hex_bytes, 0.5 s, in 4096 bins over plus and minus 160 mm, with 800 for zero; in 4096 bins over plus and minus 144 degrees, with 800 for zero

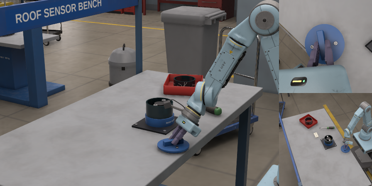R 106 653 1465, -61 76 -23, -36 0 93, 15. Camera 681, 0 31 95, 100 1 0

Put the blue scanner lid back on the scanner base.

94C81867E7FB7FF806FFA
